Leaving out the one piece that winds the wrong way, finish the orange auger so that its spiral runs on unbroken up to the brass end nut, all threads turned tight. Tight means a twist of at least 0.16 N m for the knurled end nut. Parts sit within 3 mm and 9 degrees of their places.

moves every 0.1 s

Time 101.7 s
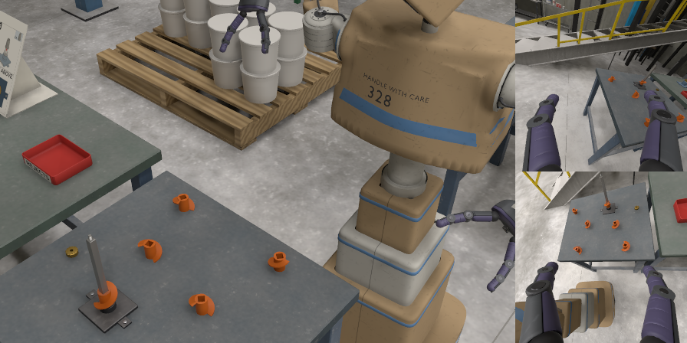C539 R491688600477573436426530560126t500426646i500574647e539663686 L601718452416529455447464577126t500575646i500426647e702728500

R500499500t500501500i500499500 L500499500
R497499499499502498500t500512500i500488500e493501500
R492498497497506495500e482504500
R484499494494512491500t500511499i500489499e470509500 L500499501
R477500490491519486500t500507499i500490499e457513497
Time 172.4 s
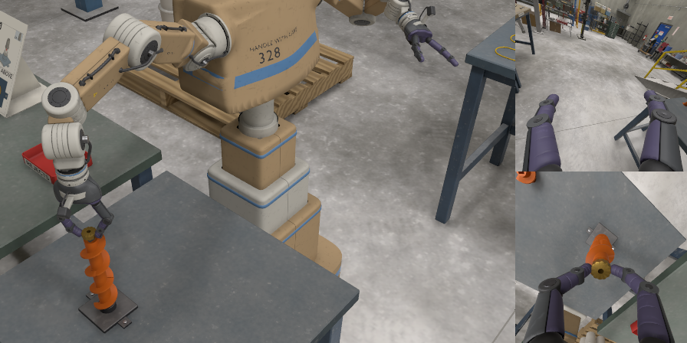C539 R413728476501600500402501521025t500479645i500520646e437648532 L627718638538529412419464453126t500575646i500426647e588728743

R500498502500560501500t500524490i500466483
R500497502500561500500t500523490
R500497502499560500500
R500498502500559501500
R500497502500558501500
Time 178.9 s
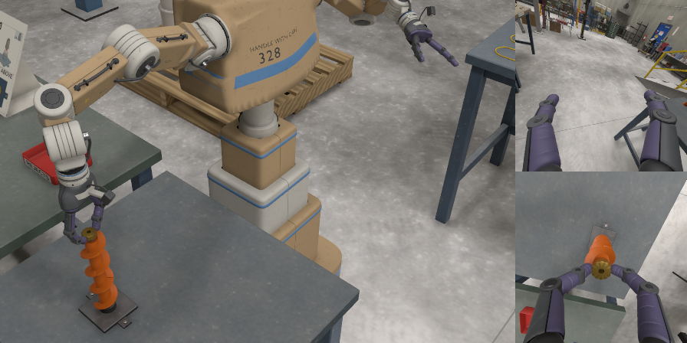C539 R413728476501600500445501416025t500480646i500521646e436652530 L627718638538529412419464453126t500575646i500426647e588728743

R500497502500557501500
R500497502500557501500t500520491i500469486
R499497502500558500500
R499497502499557500500t500521491i500469485
R500497502500558501500
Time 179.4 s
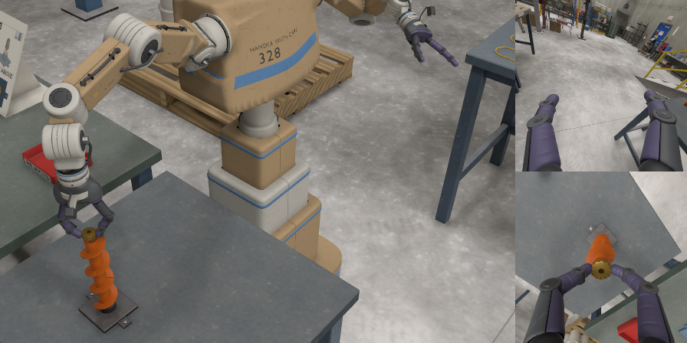C539 R413728476501600500400501506024t500480645i500521646e437647533 L627718638538529412419464453126t500575646i500426647e588728743

R500497503500558501500
R500497502500556501500
R500497503500557500500
R500497503500557500500
R500497502500557500500
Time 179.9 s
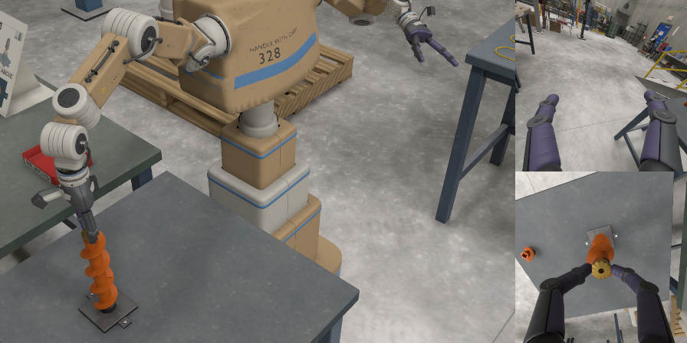C539 R413728476501600500457500590024t500479646i500521646e436644535 L627718638538529412419464453126t500575646i500426647e588728743

R500497502500557501500
R501497502500556501500
R501497502500556500500
R500497502500557500500
R500497502500557500500
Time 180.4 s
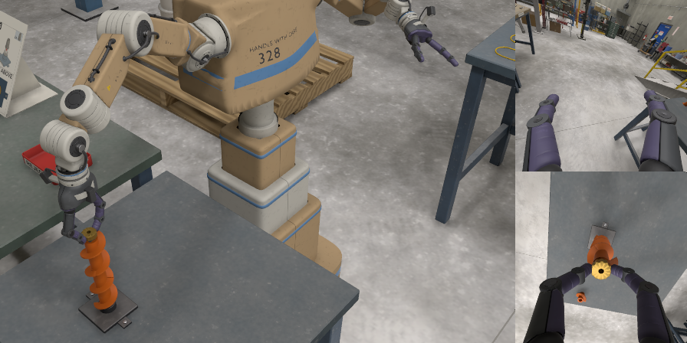C539 R412728476500600500557500582024t500479646i500521646e433645536 L627718638538529412419464453126t500575646i500426647e588728743

R501497502500557500500
R501497502500557500500
R501497502500557500500
R500497501500558500500
R500497501500556499500
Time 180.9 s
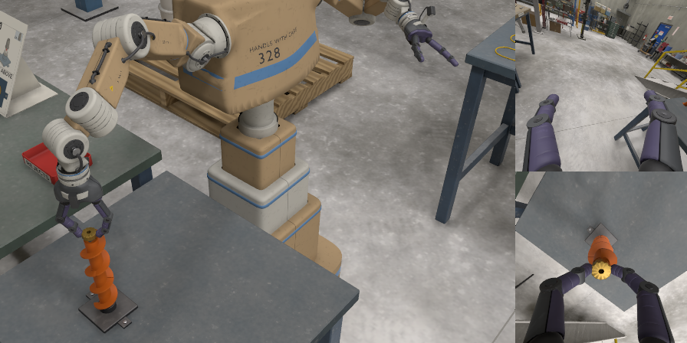C539 R413728476500600500600500491024t500480645i500521646e431648535 L627718638538529412419464453126t500575646i500426647e588728743

R500497501500556500500
R500497501500553500500t500516494i500477491
R500497502500533500500t500505498i500492497
R500497502500509500500t500499500i500501500
R500498502500490500500t500497500i500503500
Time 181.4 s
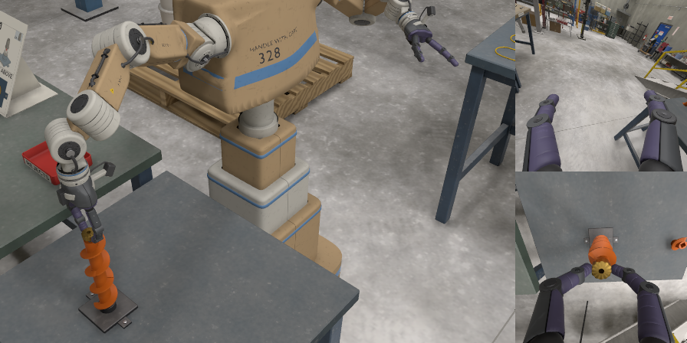C539 R413728476500600500570500428026t500479646i500522646e431651533 L627718638538529412419464453126t500575646i500426647e588728743

R500498501500478500500t500497500i500503500
R500498501500462500500
R500498502500448500500t500499500
R500498502499442500500
R499498502499440499500t500499500
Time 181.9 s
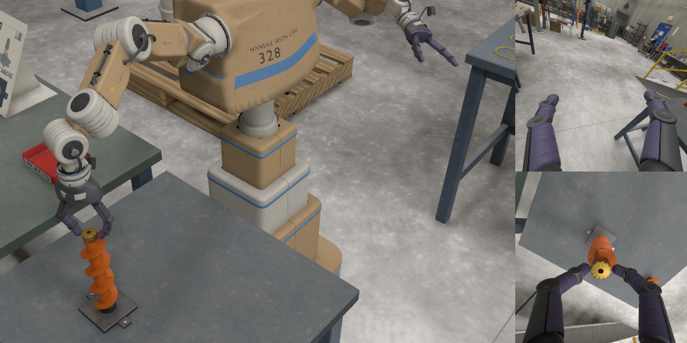C539 R413728476500600500600500495033t500475646i500525646e432648534 L627718638538529412419464453126t500575646i500426647e588728743

R499498501500441499500i500501500
R500498501500441500500t500499500
R500498501499441500500t500499500
R500498502499441500500
R500498502499440500500
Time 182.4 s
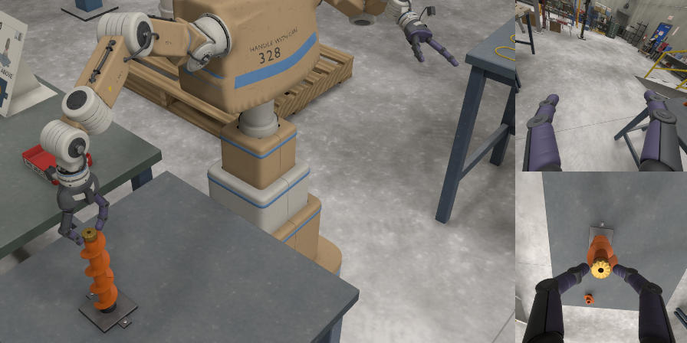C539 R413728476500600501551499586035t500474646i500526646e434645535 L627718638538529412419464453126t500575646i500426647e588728743

R500499502499440500500
R500498501499442500500
R500498501500442500500
R500498502500441500500
R499498502500441499500
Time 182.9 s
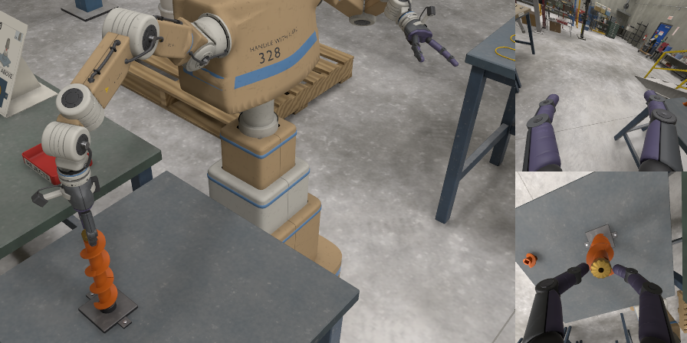C539 R413728476499600501455499589035t500474646i500526646e437644535 L627718638538529412419464453126t500575646i500426647e588728743

R499498502500441499500
R500498501499441499500
R500498501499442499500
R500499502500441500500
R500499502500440500500
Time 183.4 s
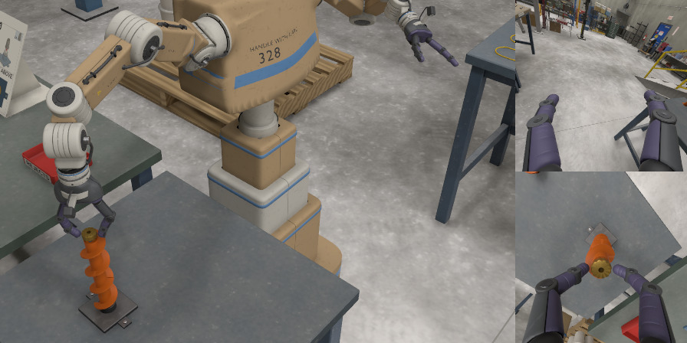C539 R413728476500600500401500490035t500474646i500526646e438647533 L627718638538529412419464453126t500575646i500426647e588728743

R500498501500441499500
R500498501500442499500
R500499502500441499500
R500499502500442500500
R499498502500441500500
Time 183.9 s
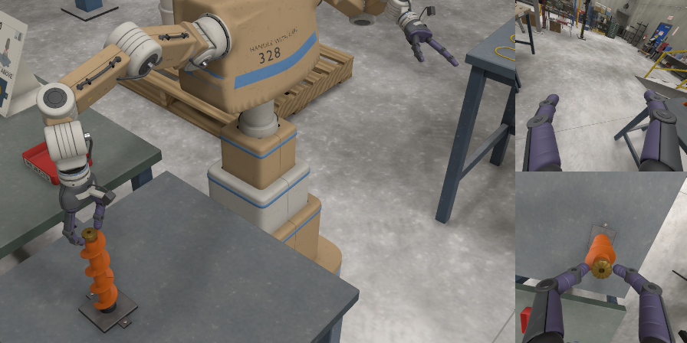C539 R413728476500600500463500407035t500474646i500526646e437652530 L627718638538529412419464453126t500575646i500426647e588728743

R500498502500441499500
R500499502500444499500
R500499502500465499500
R500498502500487500500
R500498502500498500500
